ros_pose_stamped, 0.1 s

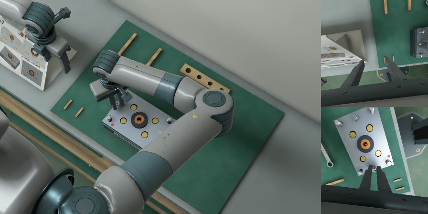R 464 18 97, 0 -1 -100, -88 47 0, 16. L 447 236 174, 0 0 -100, 0 -100 0, 68. Base. Camera -10 -527 1658, 32 25 -92, 57 -82 -3
right_pose: {position: {x: 0.4645, y: 0.0178, z: 0.0970}, orientation: {x: 0.513, y: -0.858, z: 0.002, w: 0.003}}
right_gripper: {position: 0.0159}
left_pose: {position: {x: 0.4473, y: 0.2363, z: 0.1739}, orientation: {x: -1.000, y: 0.000, z: 0.001, w: 0.002}}
left_gripper: {position: 0.0683}
base: {forward: 0.0000, left: 0.0000, turn_left: 0.000}

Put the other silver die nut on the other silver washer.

right_pose: {position: {x: 0.4643, y: 0.0177, z: 0.0947}, orientation: {x: 0.513, y: -0.858, z: 0.002, w: 0.002}}
right_gripper: {position: 0.0079}
left_pose: {position: {x: 0.4473, y: 0.2364, z: 0.1739}, orientation: {x: -1.000, y: 0.000, z: 0.001, w: 0.003}}
base: {forward: 0.0002, left: 0.0000, turn_left: 0.000}
